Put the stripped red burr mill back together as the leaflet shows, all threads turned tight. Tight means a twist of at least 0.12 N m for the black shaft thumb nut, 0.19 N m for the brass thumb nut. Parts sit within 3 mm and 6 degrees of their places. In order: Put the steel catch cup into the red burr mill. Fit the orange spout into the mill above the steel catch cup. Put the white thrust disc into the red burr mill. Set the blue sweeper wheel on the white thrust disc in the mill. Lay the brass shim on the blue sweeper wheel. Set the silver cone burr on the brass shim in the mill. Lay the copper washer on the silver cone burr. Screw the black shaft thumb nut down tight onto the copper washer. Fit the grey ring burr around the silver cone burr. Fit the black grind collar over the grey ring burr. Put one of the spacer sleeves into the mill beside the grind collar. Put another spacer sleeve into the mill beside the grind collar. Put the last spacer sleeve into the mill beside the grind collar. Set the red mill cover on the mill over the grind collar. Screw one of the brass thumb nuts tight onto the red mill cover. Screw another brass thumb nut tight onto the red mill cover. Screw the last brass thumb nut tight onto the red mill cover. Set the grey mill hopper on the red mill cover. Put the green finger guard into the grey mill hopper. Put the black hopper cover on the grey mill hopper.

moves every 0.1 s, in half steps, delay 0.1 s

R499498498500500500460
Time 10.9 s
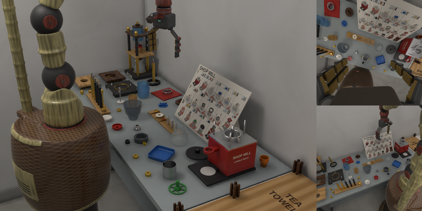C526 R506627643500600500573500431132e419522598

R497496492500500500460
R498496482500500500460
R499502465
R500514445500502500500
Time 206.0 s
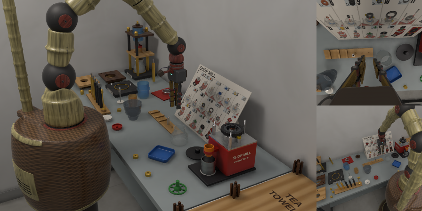C526 R520688646500600499544499410026e453544614

R461552568
R469546556
R478534536
R488520518
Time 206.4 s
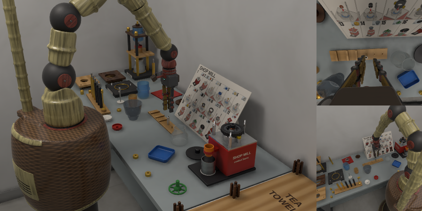C526 R512701662500600499544499410026e455550624

R495506508
hold
hold
hold
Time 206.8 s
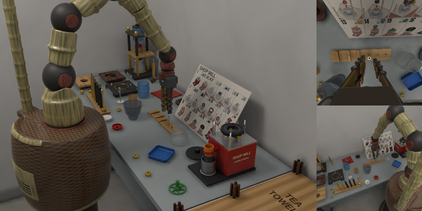C526 R511703663500600500544500410026e456552627

hold
hold
R502498496
hold
R501498497
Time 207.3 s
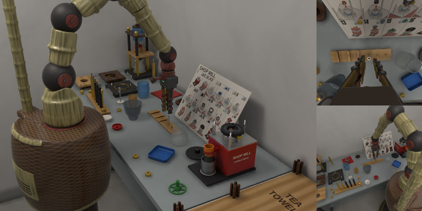C526 R511703663500600500544500410026e456552627

hold
hold
R499514498
R499532498
R499536498
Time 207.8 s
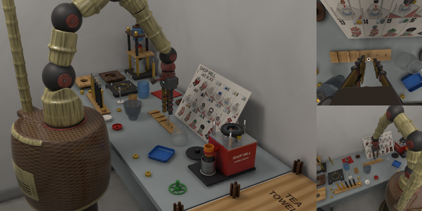C526 R511705663500600500544500410026e457553627

R500524500
R498514497
R498508497500500500483
R499502498
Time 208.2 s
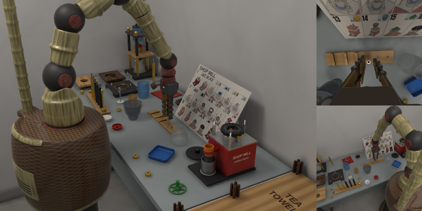C526 R511711663500600500544500410026e460556629

hold
R499498498
R499498498
hold
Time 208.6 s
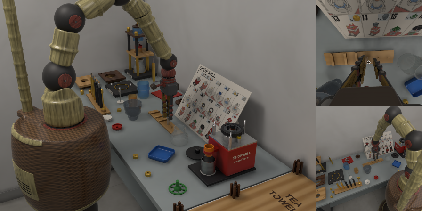C526 R511712663500600500544500410022e460557629

hold
hold
hold
R499482498500500500496
R501466497
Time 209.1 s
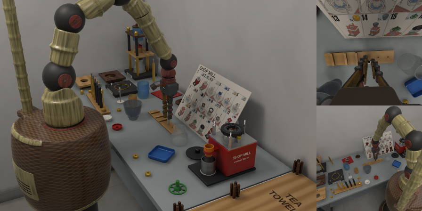C526 R511712663500600500544500410012e460557629

R506444491
R511432481
R526424466
R540426455
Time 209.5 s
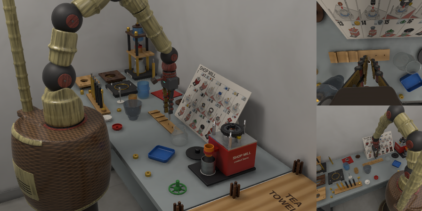C526 R512704662500600500544500410012e456551625

R551432443
R557436437
R561442432
R561446429
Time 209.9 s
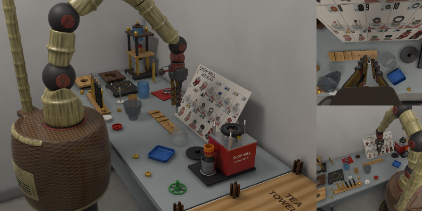C526 R523687650500600500544501410011e455545616

R560452427
R563452428
R563456428
R563456428
